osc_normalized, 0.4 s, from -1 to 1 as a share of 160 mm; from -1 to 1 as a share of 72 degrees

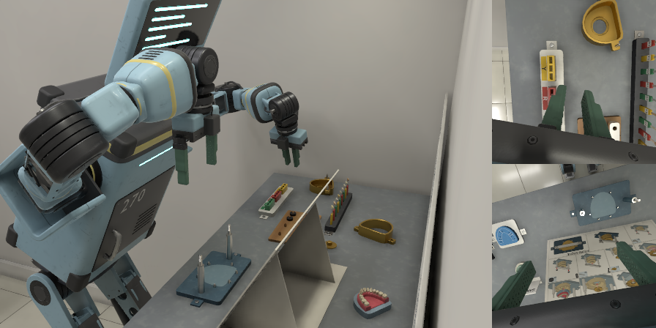R 339 -135 334, 0 0 -100, 0 100 0, 110. L 346 485 142, 7 31 -95, 98 -22 0, 22. Base. Camera 795 -964 693, -36 86 -35, 92 39 0

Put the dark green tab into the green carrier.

[0.000, 0.000, 0.000, 0.000, 0.000, 0.000, -1.00, 0.512, -0.079, -0.029, -0.120, 0.018, 0.089, 0.59, 0.000, 0.000, 0.000]
